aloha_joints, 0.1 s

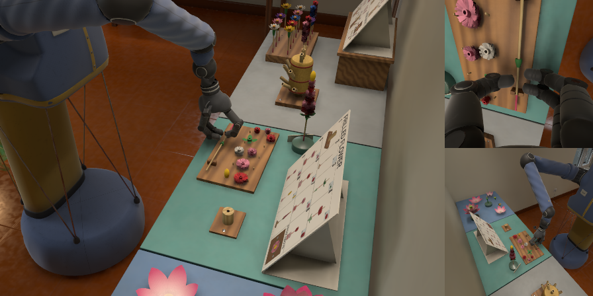R joints 111 11 -125 114 -56 -9 6, 693 41 35, 26 2 -97, -96 -6 -26, 15, tips 0 -20 158, 15 18 160, -15 18 160. Torso joints 568. Camera 1182 -1127 981, -31 72 -62, 92 40 1
[1.932, 0.190, -2.186, 1.997, -0.971, -0.151, 0.104, 0.10, 0.000, -0.020, 0.158, 0.015, 0.018, 0.160, -0.015, 0.018, 0.160, 0.568]

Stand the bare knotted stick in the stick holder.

[1.923, 0.188, -2.189, 1.990, -0.967, -0.157, 0.098, 0.10, 0.000, -0.020, 0.159, 0.015, 0.019, 0.160, -0.015, 0.019, 0.160, 0.568]
